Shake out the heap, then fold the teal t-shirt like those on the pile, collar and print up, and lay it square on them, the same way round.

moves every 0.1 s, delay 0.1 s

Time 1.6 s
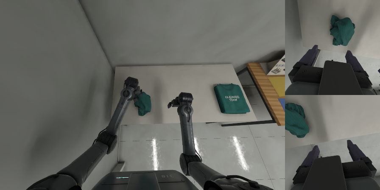C568 R565692299500600500600500501094e560646209 L481681321500600500600500502094e448638238

hold
R500502500 L500502500
R500507500e500507500 L500507500e500507500
R500513500e500514500 L500513500e500514500
R500519499e500519500 L500519499e500519500
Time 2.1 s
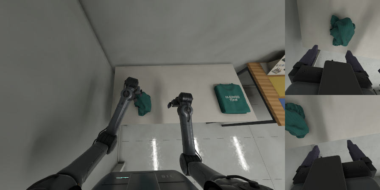C568 R565692299500600500600500502094e560645209 L481682321500600500600500502094e448637238

R500523500e500520500 L500523500e500520500
R500525500e500521500 L500525500e500521500
R500522500e500521500 L500522500e500521500
R500521500e500521500 L500521500e500521500
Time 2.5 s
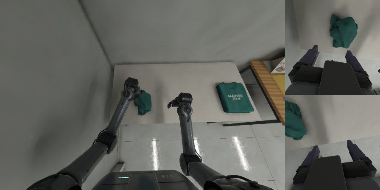C568 R565694299500600500600500501094e560644209 L481683321500600500600500502094e448637238

R500521500e500521500 L500521500e500521500
R500521500e500521500 L500521500e500521500
R500520500e500521500 L500520500e500521500
R500521500e500521500 L500521500e500521500
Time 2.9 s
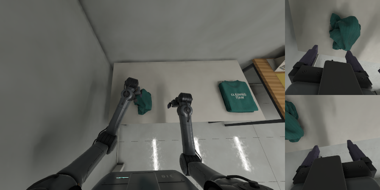C568 R565694299500600500600500502094e560644209 L481683321500600500600500502094e448637238

R500520500e500521500 L500520500e500521500
R500520500e500521500 L500521500e500521500
R500520500e500521500 L500520500e500521500
R500520500e500521500 L500520500e500521500
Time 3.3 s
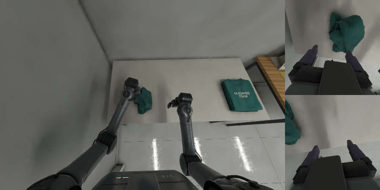C568 R565693299500600500600500502094e560644209 L481683321500600500600500502094e448637238

R500517500e500521500 L500517500e500520501
R500512500e500518501 L500512500e500517501
hold
hold
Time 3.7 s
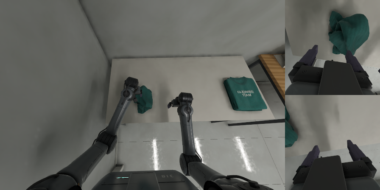C568 R565692299500600500600500502094e560645209 L481681321500600500600500502094e448638238

hold
hold
R500501500
L501501500
L506503502501502500500
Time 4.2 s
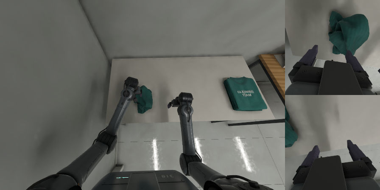C568 R565692299500600500600500502094e560646209 L481681321500600500600500502094e448638238

L513505503502504500493
L520509504504506499500
L526513506506508499487
L527517506506509500500
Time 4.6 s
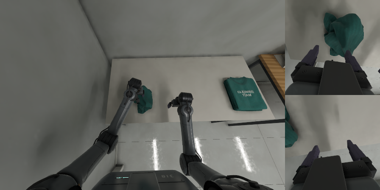C568 R565692299500600500600500502094e560646209 L488684323501600505600499495081e449638238

L525519506507510499494
L520523507507510499500
L515526506507510499500
L510528505505507499500
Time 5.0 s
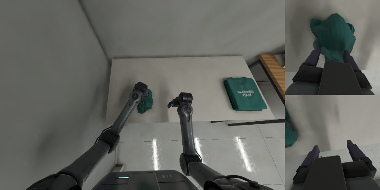C568 R565692299500600500600500502094e560646209 L498694326503599514598500480075e451637239

L505531503
L503530503
L502526502
L501520501
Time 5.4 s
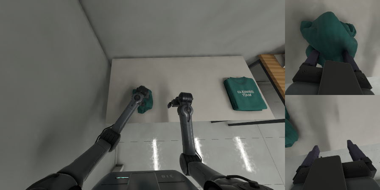C568 R565692299500600500600500502094e560646209 L500707327504599517597500476075e452636241

L500514500
L500508500
hold
hold
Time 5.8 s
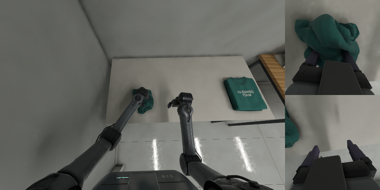C568 R565692299500600500600500502094e560646209 L500712327504598517597500476075e454635242

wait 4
L499502499500500500490
L499503499500500500490
L500504500500500500490
L500504500
L500503500
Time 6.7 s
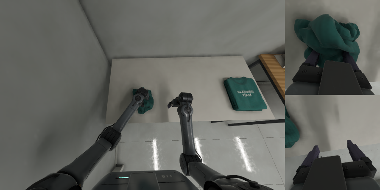C568 R565692299500600500600500502094e560646209 L500712327504598517597500476075e454635242

L499503500499500500490
L500503500499500500490
L500503500500500500490
L500503500500500500490
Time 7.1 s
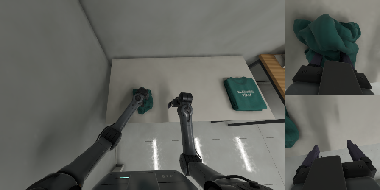C568 R565692299500600500600500502094e560646209 L500713328504599517597500476056e454634243

L500504499500500500490
L500503500500500500490
L500504500500500500490
L500504500500500500490
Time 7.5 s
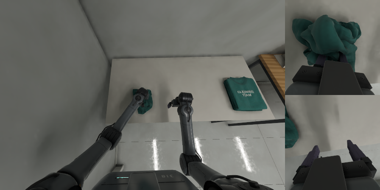C568 R565692299500600500600500502094e560646209 L500714328504598517597500476037e454634243

L500503500500500500490
hold
L500502499500500500490
L499502499500500500490
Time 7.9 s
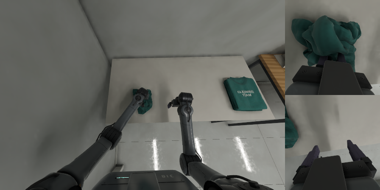C568 R565692299500600500600500502094e560646209 L500715328504598517597500476029e454634244

L499502500499500500490
L499502500499500500490
L499502500500500500490
L499502499500500500490
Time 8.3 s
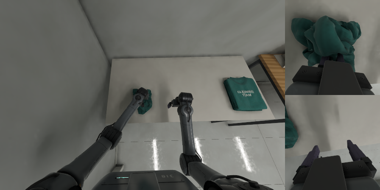C568 R565692299500600500600500502094e560646209 L500715328504599517597500476022e454634244

L499502499500500500490
L499502500500500501491
L499502500500500501491
L499502500500500500492
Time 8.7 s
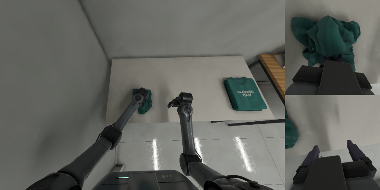C568 R565692299500600500600500502094e560646209 L500715328505598517597500475016e454634244

hold
hold
hold
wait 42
Le496500503
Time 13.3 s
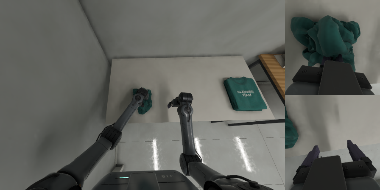C568 R565692299500600500600500502094e560646209 L500715328505598517597499475016e454634244

Le491499507
Le489497510
Le489495512
Le489494514
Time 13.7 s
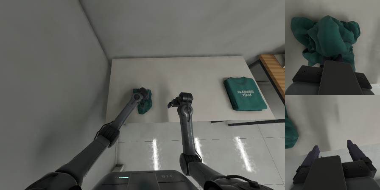C568 R565692299500600500600500502094e560646209 L501715328505598517597500475016e451633246

Le490493515
Le492492515
Le493490516
Le494489517
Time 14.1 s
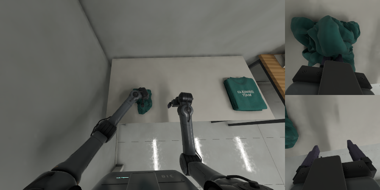C568 R565692299500600500600500502094e560646209 L501715328505598517597500475016e447631252

Le495488518
Le497487518
Le499486517
Le500485517
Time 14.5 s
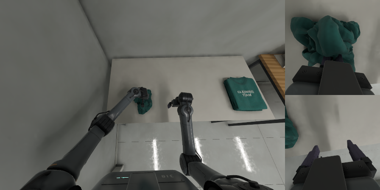C568 R565692299500600500600500502094e560646209 L501715328505598517597499475016e445626259

Le501485516
Le502485515
Le504484515
Le505484514
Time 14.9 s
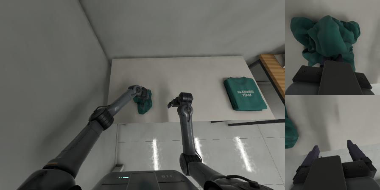C568 R565692299500600500600500502094e560646209 L501715328505598517597499475016e445619266

Le506485512
Le507486511
Le507486510
Le507486509
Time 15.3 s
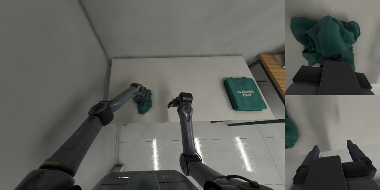C568 R565692299500600500600500502094e560646209 L501715328505598517597499475016e446613271

L498496500
L498486500502500500500e486491509
L498473501504500500500
L498459502506501499500
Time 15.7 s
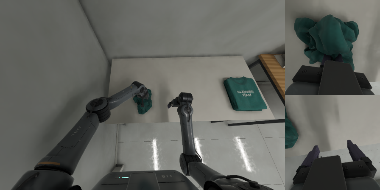C568 R565692299500600500600500502094e560646209 L500710328505598519597500475015e445608275

L499450504506502498500
L498448504506502498500
L498448505507502499500e474481508
L498449505507502499500e479479508
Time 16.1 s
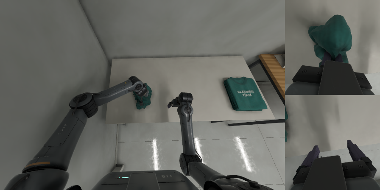C568 R565692299500600500600500502094e560646209 L499689329508596528596500473015e430602279

L497450505506501498500e481478508
L497450505506501498500e483475508
L497449506507502499500e485476507
L497449506507502499500e486478505
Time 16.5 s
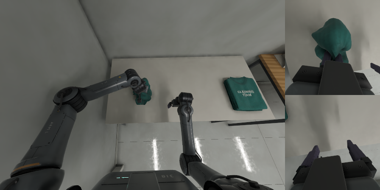C568 R565692299500600500600500502094e560646209 L498666332512592538596500471015e421592283

L496450506506502498500e488478504
L496449506506502498500e488476504
L495450507508502498500e486468504
L495450508509502497500e483467502
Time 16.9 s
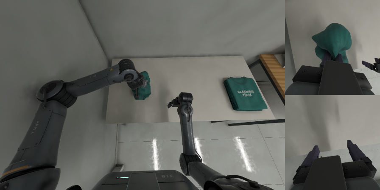C568 R565692299500600500600500502094e560646209 L496644334516587546595500468015e415582285

L494449510510502496500e482476498
L493450510511502495500e479482495
L492450511511503495500e479481493
L491450512510503496500
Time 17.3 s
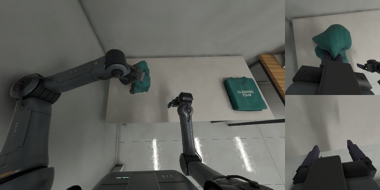C568 R565692299500600500600500502094e560645209 L494623338523578558593499465015e406570284

R496500501 L499499500500500500500
hold
hold
hold
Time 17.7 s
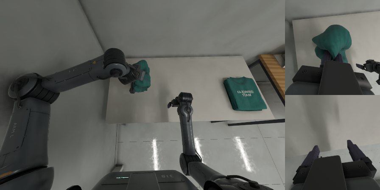C568 R565692299500600500600500502094e560646209 L494622338522578558594499465015e406569284

hold
hold
B500494500
B500485500
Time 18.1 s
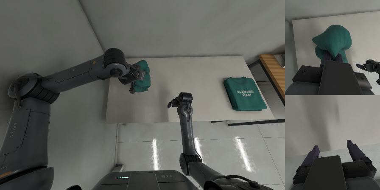C568 R565692299500600500600500501094e560646209 L494622338522578558594499465015e406569284

R503500500 B500474500
L503501499 B500464499
B500455499
B500447500
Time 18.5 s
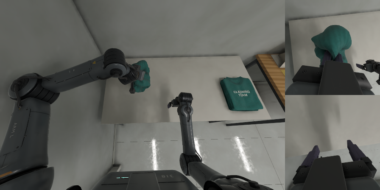C568 R565692299500600500600500501094e558646209 L494623338522578558594499465015e404570284

B500441500
B500437500
B500435500
B500434500
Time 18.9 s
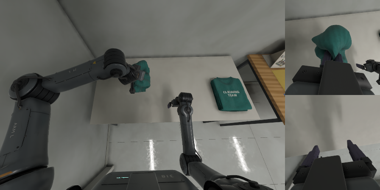C568 R565692299500600500600500501094e556646209 L494623338522578558594499465015e403570284

B500435500
B500438500
B500443500
B500449500
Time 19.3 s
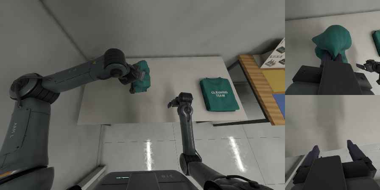C568 R565692299500600500600500502094e557646209 L494623338522578558594499465015e403570284

B500456500
L499499500501501500500 B500465500
B500475500
L498500500 B500485500
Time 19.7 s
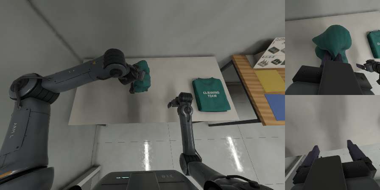C568 R565692299500600500600500502094e558646209 L494623338523578558593499465015e404570284

hold
L499500500500500500500
hold
hold
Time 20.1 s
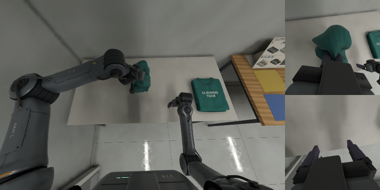C568 R565692299500600500600500502094e560646209 L494623338523578558594500465015e406570284

hold
hold
hold
hold
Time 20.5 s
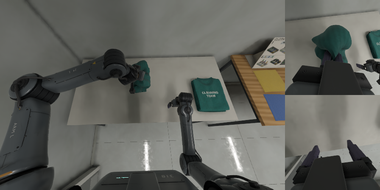C568 R565692299500600500600500502094e560646209 L494623338523578558594499465015e406570284

hold
hold
hold
hold
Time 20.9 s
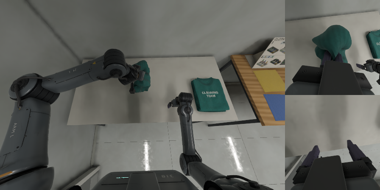C568 R565692299500600500600500502094e560646209 L494623338523578558593499465015e406570284

hold
hold
hold
hold
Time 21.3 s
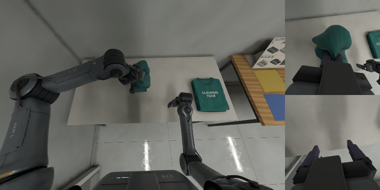C568 R565692299500600500600500502094e560646209 L494623338523578558593499465015e406570284

hold
hold
hold
hold
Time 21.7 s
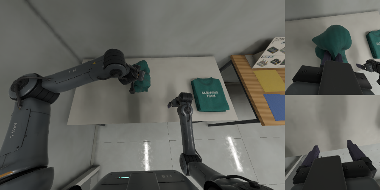C568 R565692299500600500600500502094e560646209 L494623338523578558593499465015e406570284

hold
hold
hold
hold
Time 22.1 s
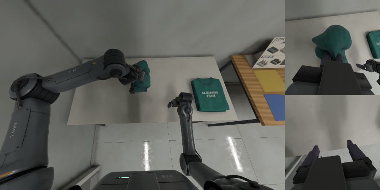C568 R565692299500600500600500502094e560646209 L494623338523578558593499465015e406570284

hold
hold
hold
hold
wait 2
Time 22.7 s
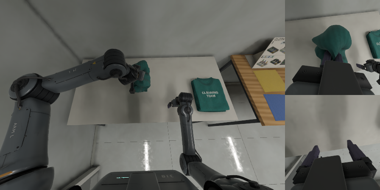C568 R565692299500600500600500502094e560646209 L494623338523578558593499465015e406570284

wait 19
L500498501
L501494505503500499500
L502486512507501497500e492492498
L502476518510502496500e488486497
L501466523514502495500e487482494
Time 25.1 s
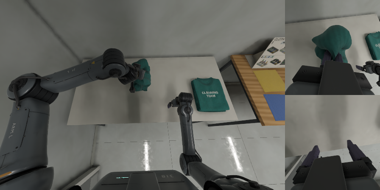C568 R565692299500600500600500502094e560646209 L495620340524575562593499464015e405568284

L500457527517501493500e482479494
L497448529519501492500e480476491
L493440528521500493500e480476490
L489435525523499493500e479477488
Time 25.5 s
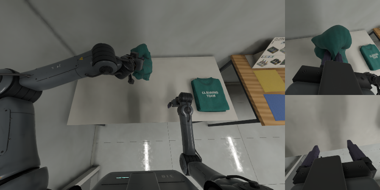C568 R565692299500600500600500502094e560646209 L495601352532556577593499462015e398558281

L486432521523498492500e479476486
L482433516522498492500e479478484
L480435511520497493500e481482484
L480442506518497494500e484484485
